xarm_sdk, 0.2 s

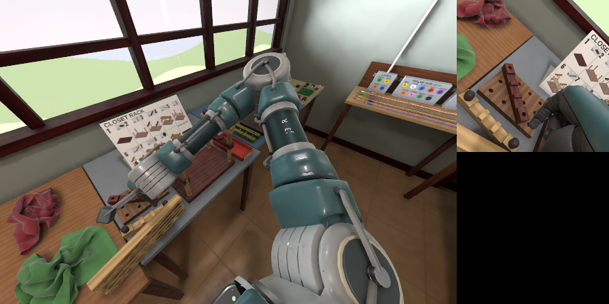R 466 -39 217, 3 0 -100, 98 21 3, 20, tips 15 22 124, 15 72 125, 7 43 74, -10 41 66, -21 39 60. Base. Camera 114 -59 670, 53 -48 -70, -67 -74 0
arm.set_servo_cartesian([465.7, -38.9, 217.3, 178.3, 0.1, 102.4])
arm.set_gripper_position(179)
arm.move_thumb(15.0, 22.2, 124.1)
arm.move_index(15.2, 71.7, 125.0)
arm.move_middle(6.7, 43.2, 73.8)
arm.move_ring(-9.6, 40.6, 65.9)
arm.move_little(-21.4, 38.8, 59.6)
base.move(0.0, 0.0, 0.0)

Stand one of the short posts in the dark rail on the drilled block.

arm.set_servo_cartesian([478.1, -82.1, 255.9, 179.8, -0.1, 99.4])
arm.set_gripper_position(182)
arm.move_thumb(14.8, 22.0, 124.1)
arm.move_index(14.9, 72.3, 124.9)
arm.move_middle(6.7, 43.2, 73.9)
arm.move_ring(-9.6, 40.7, 65.9)
arm.move_little(-21.2, 38.7, 59.7)
base.move(0.0, 0.1, 0.0)
